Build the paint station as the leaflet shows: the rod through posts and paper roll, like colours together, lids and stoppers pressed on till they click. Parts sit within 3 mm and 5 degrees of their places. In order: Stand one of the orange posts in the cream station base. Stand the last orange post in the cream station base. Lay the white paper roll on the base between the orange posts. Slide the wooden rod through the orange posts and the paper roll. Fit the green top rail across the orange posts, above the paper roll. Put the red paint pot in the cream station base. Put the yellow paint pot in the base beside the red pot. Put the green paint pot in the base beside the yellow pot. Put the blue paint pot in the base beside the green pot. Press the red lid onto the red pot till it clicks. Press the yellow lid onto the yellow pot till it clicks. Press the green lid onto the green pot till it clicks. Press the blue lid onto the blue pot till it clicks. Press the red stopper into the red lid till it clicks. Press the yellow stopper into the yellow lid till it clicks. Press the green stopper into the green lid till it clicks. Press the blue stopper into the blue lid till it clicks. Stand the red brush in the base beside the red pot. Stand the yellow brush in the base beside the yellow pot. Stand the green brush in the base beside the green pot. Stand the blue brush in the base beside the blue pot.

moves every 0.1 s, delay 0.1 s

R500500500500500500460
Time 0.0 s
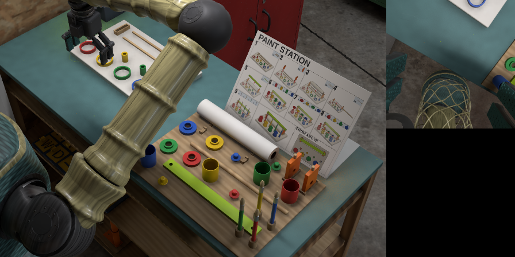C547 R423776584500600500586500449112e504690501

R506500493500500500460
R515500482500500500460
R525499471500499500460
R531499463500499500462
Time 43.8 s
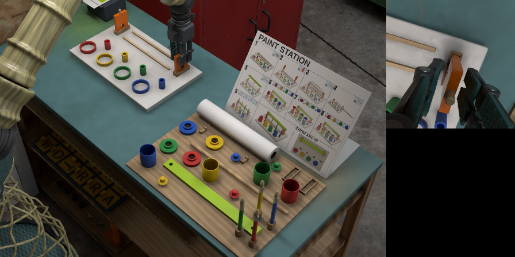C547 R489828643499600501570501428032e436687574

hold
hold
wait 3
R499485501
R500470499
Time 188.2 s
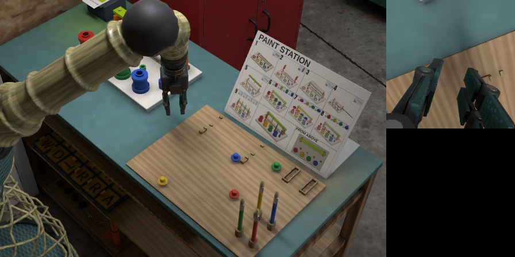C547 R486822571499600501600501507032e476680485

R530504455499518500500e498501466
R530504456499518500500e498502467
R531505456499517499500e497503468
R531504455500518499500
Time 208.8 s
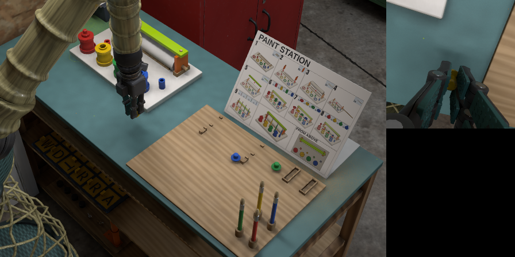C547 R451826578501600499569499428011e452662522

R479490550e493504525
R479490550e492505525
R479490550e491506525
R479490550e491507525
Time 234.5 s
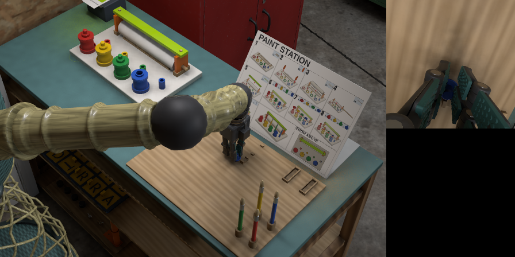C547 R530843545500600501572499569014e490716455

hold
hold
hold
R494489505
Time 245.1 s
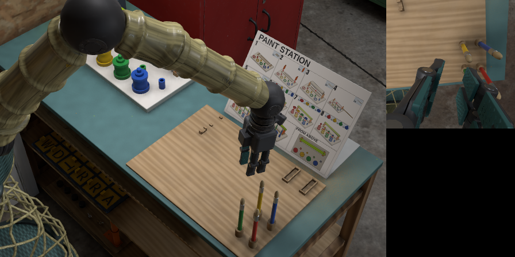C547 R538793489495600500532502405029e453659463

R511489455499514497500e492495495
R508490462499512497500e493495496
R505492470499510497500e494496497
R504493479500507498500e496497498
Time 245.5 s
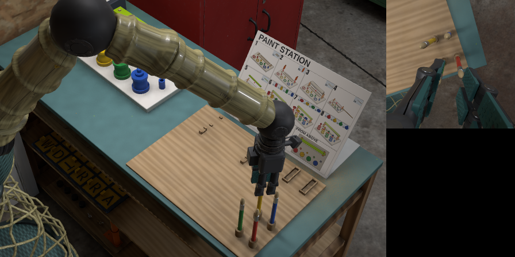C547 R543788469500600501511501401029e448656459

R502496487500504499500
hold
hold
R499499501
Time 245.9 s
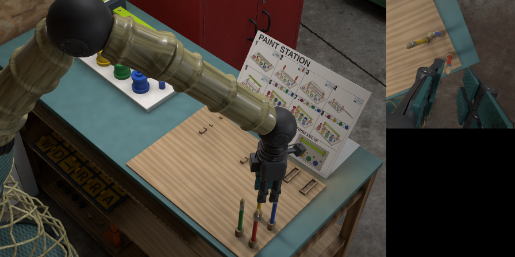C547 R543787465500600501507501400029e448656458

hold
hold
R500500501
R500503501
R499514501
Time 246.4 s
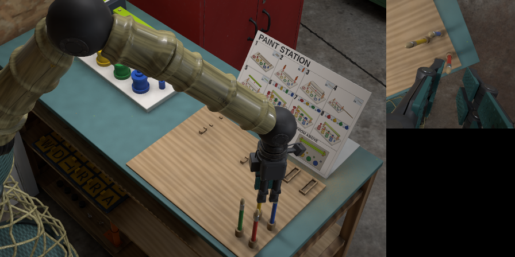C547 R544787465500600501507501400029e448656459

R499525501
R500531500
R499534500
R499534500
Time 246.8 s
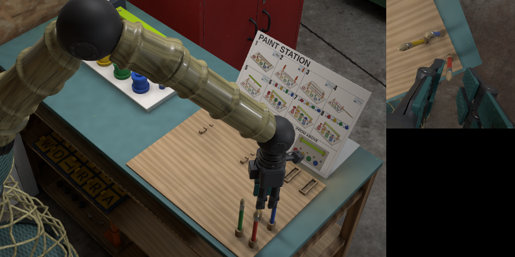C547 R543796465500600501507501400029e453660459

R499534500
R499534500
R499534500
R499532500
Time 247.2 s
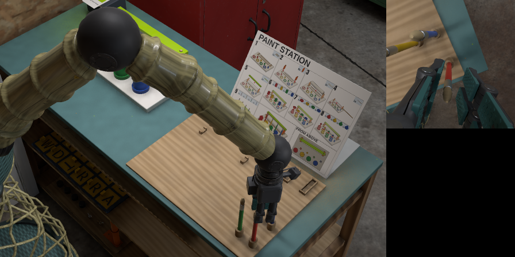C547 R543813465500600501507501400029e462668460

R499527500
R499518500e509510499
R499510501e505506499
R499504502e502503500
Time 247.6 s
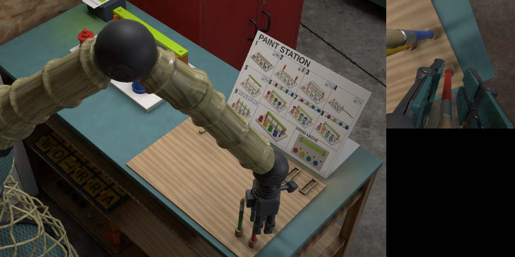C547 R543823465500600501507501400029e466673460

Re500501500
hold
R499499500500500500471
hold
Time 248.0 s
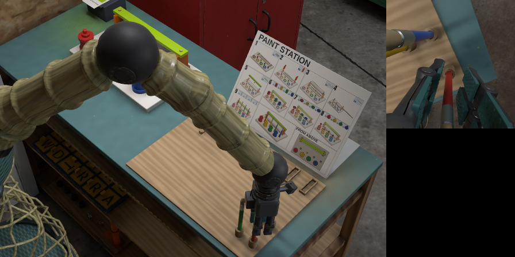C547 R543825465500600501507501400029e467674460

hold
hold
hold
hold
R500484500
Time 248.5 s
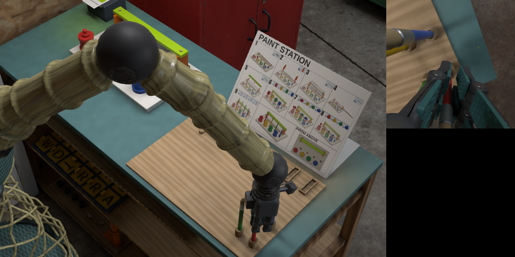C547 R543825465500600501507500400010e467674460

R500467500
R498452500
R498445502e473473499
R499442502499500500500e472474498
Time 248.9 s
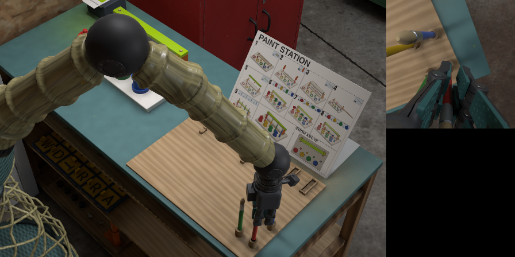C547 R543813465501600501507501400010e461667460

R499443502
R497446504
R494448510e473476516
R486456524e474475530
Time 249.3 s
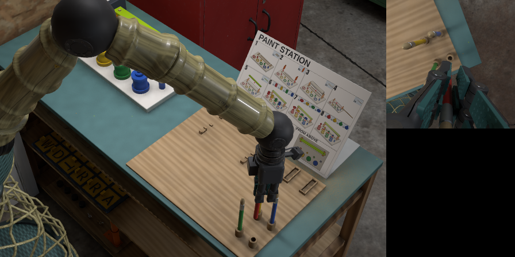C547 R543789466501600500507500400010e448656460

R478467538e475477533
R473479546
R472488548
R472496548
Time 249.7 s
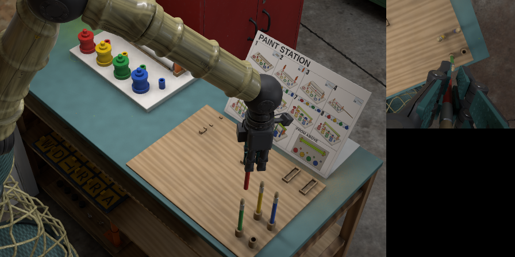C547 R535774480501600500507500400010e437646473

R472501549
R471503550
R471503550
R472505549
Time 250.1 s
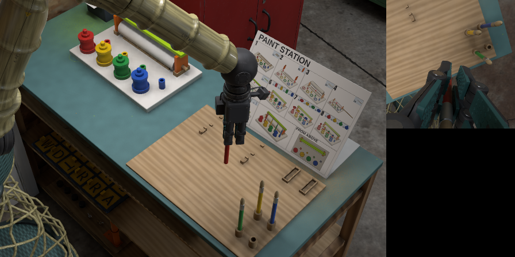C547 R523774501501600500507500400010e430641485

R472506549
R472506549
R471505549
R471505549
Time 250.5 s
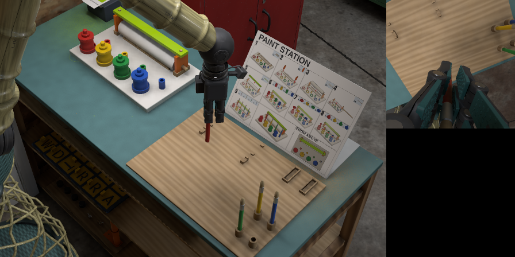C547 R509777525501600500507499400010e422638502

R472505549
R472506549
R472506548
R472506548e489502523
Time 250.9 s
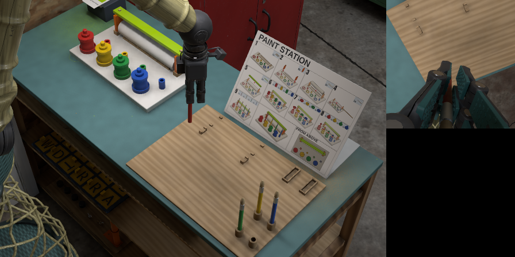C547 R499779543501600500507500400010e417638512

R472506549
R472505549
R472505549
R472505549
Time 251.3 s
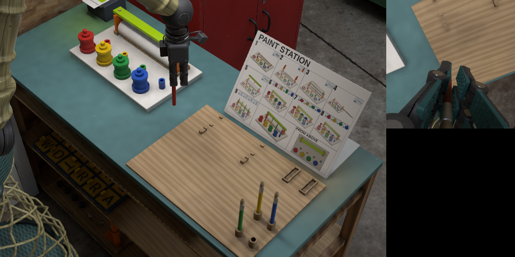C547 R487781564501600500507500400010e411639524

R472506548e491505521
R472506549
R472505550
R472505550
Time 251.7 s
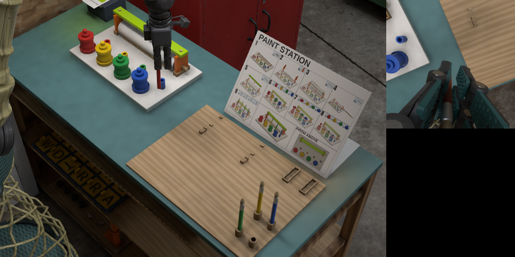C547 R475784585501600500507500400010e405642536

R472505549
R472506549e494509520
R473505550e505508513
R473505548e510508510
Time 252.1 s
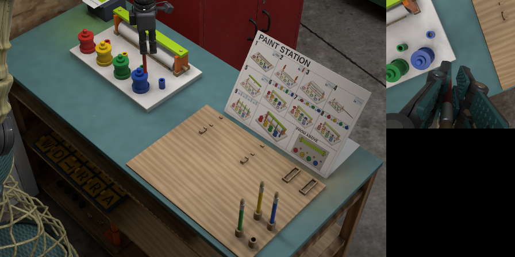C547 R462786607501600500507500400010e399646548

R472506549e515510509
R472506550e514512512
R472505549e512513516
R472505549e512514517
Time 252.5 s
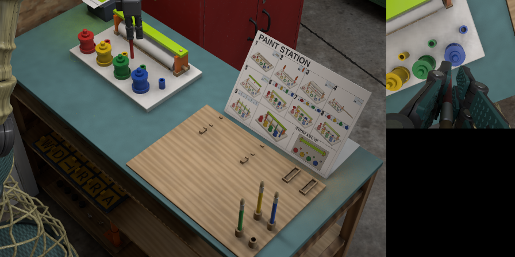C547 R450789628500600500507500400010e403650553

R473506549e511517519
R473506549e511519520
R473507549e512521521
R472509548e517524522
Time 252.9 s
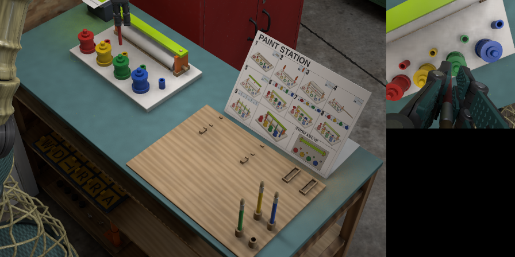C547 R437791651500600500507500400010e408660564

R473514547e517527524
R475521544e518532526
R477528539e520536526
R484531526e519532520
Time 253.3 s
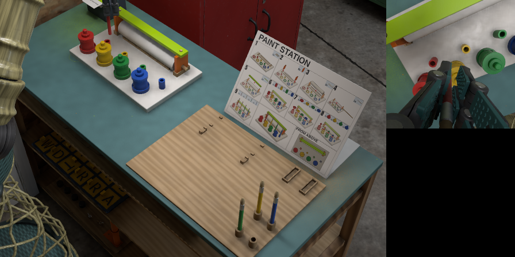C547 R427797669500600500507500400010e413669573

R492529514e519526513
R497517505e515515505
hold
R500500499
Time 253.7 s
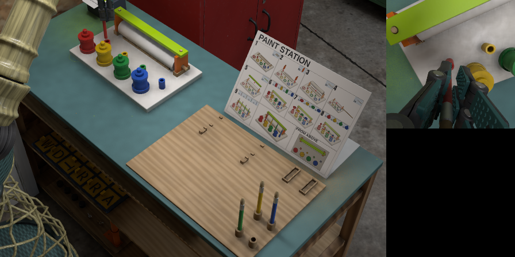C547 R423808677500600500507500400010e421681579

hold
hold
hold
R501500499
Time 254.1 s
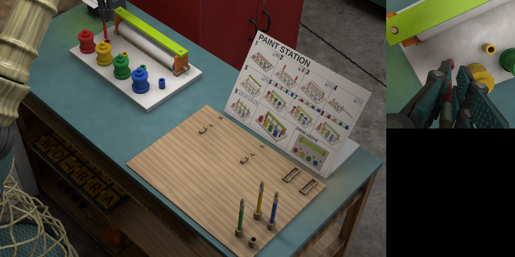C547 R423808677500600501507501400010e421681579

R501500499
hold
hold
hold
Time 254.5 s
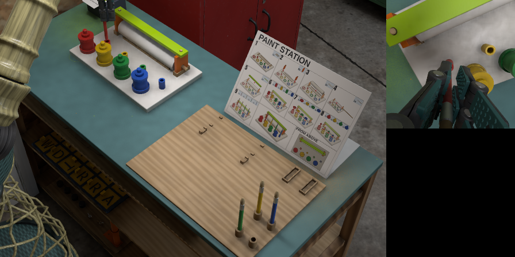C547 R423808676500600500507500400010e421681579

R500505500
R500509500
R500510500
R500508500
R500510500
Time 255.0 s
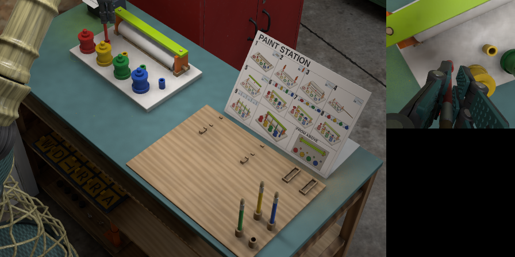C547 R423812676500600500507500400010e421683580

R500511500
R500508500
hold
hold
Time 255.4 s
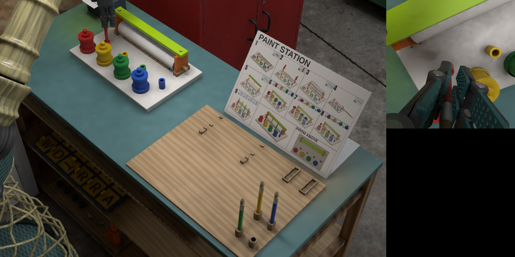C547 R423816676500600500507500400010e421684582

hold
hold
hold
R499508500
R500515500
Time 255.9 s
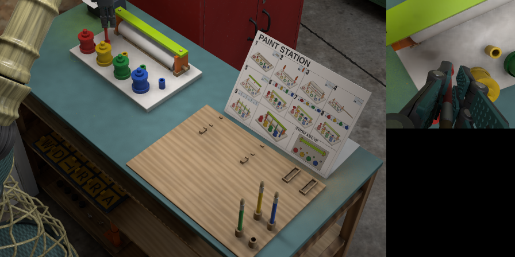C547 R423816676500600500507500400010e421684582

R501513500
R501506500500500500519
hold
hold
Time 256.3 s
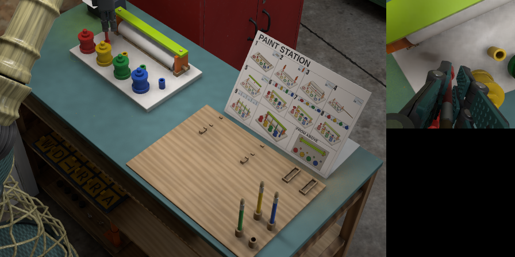C547 R424820676500600500507500400026e422687583

hold
R499500500
R499500500
hold
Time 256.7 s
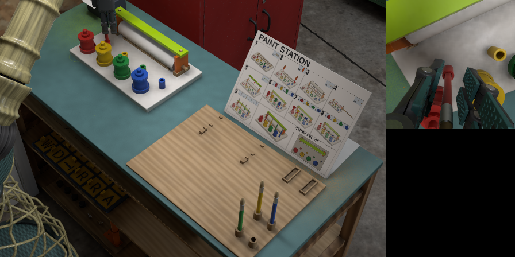C547 R423821676500600500507500400029e421687583

hold
hold
hold
hold
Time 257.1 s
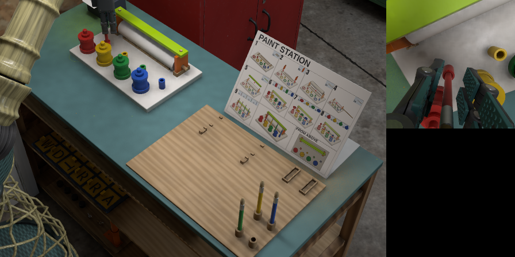C547 R423821676500600500507500400029e421687583

hold
R499486500
R499471500e501485488
R499456500
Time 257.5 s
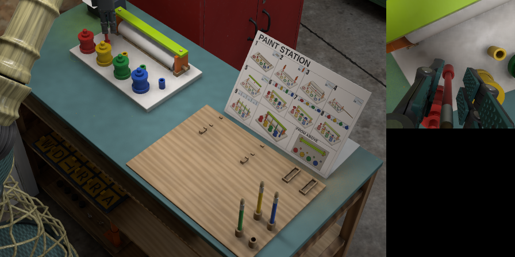C547 R423819676500600500507500400029e421686583

R500451498500499500500
R506453490500497500500
R513461480500496500500e511476471
R522474468500494501500
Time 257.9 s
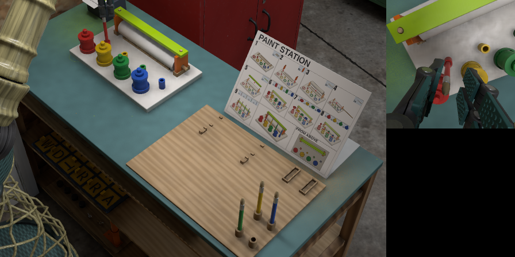C547 R424797674500600501510501400029e422672571

R528486460499491501500
R529492457499490500500
R528493457499491500500e525486463
R529494457500491500500e527489462
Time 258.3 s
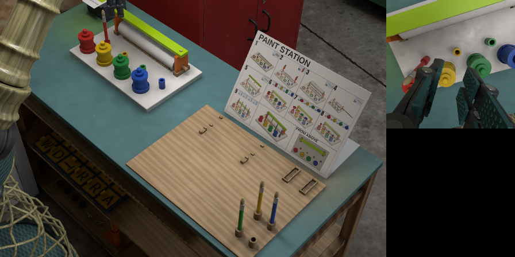C547 R436791657500600501522501403029e432665555

R529496459500491500500e524491464
R522504467499493500500e518497475
R513510479499496500500
R506509491499498500500
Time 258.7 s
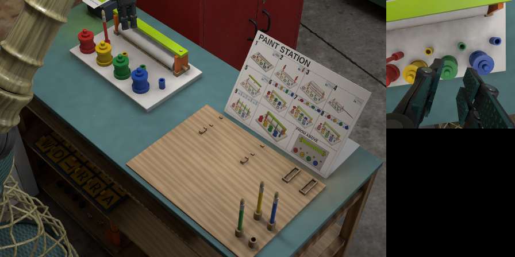C547 R446791642500600501532501405029e439663544

hold
hold
hold
hold
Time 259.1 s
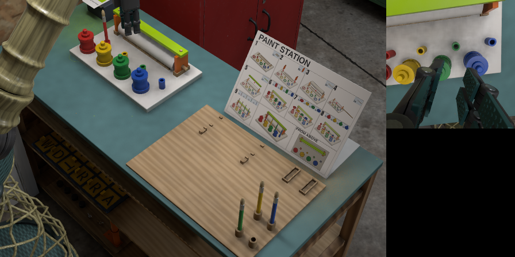C547 R447793639500600501534501406029e441663543

hold
R500500501
hold
hold
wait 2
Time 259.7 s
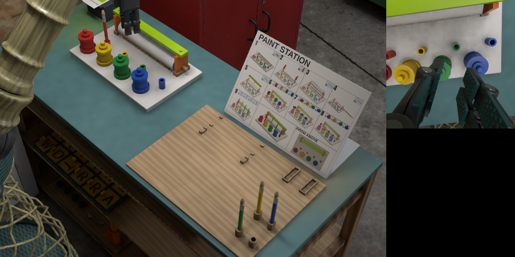C547 R447793640500600500534500406029e441664544

R503499499500499499500
R509497496500498499500
R516496492500497499500e503497492
R524494489500496499500e503496489
R530493486500495498500e504495486
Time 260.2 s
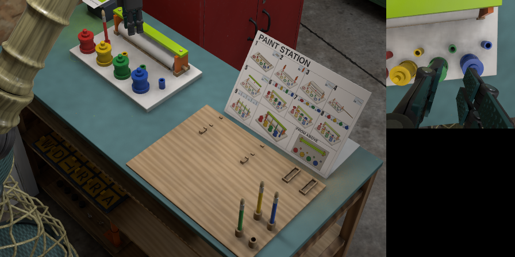C547 R451792638501600500537500407029e441663542

R535491482500494498500e505494483
R541490477500493498500e506493480
R545489473500492498500e506493477
R549487468500491497500e506493474
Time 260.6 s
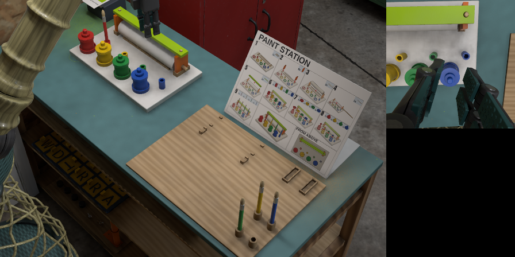C547 R469788629504600501546499411029e445660532

R552487463499491497500e506492472
R553486458499490497500e506492471
R555486453498489498500e505493468
R555487448498489498500e505494466
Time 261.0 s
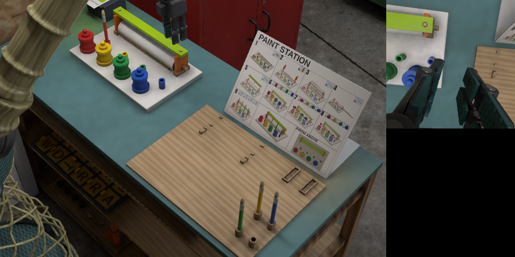C547 R488783614507600501557497418029e447658522

R554488444498488498500e505494464
R552489439498487498500e505494463
R549490436498487498500e504496462
R546492434498487499500e503497462
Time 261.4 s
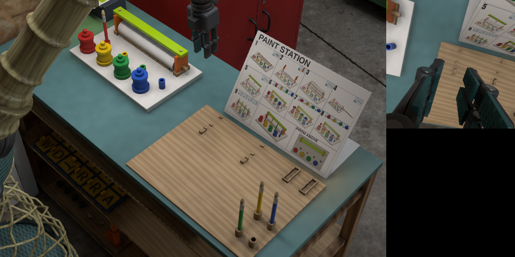C547 R514777587509600501572494431029e451655501

R542495432498487500500e503499463
R538497431498487500500e503500463
R534500430497487500500e502501464
R529501431497487500500e502502465
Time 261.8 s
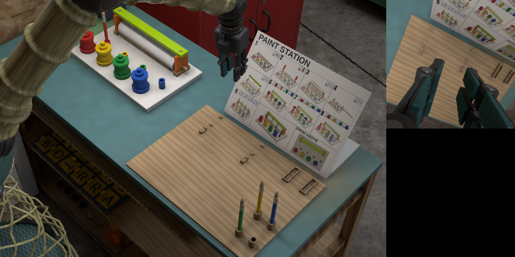C547 R529776561509600501583493445029e452655488

R524504433498487501500e501503466
R520506436499488502500e501504468
R516508439499488502500e501505470
R512508443498489502500e501505472
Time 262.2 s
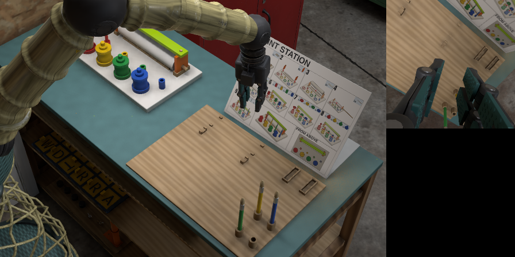C547 R540778532507600500592494462029e453657472

R509510448498490502500e501505475
R506510454499490502500e500505478
R504510459500491502500e500505481
R502509464500493502500e499505483
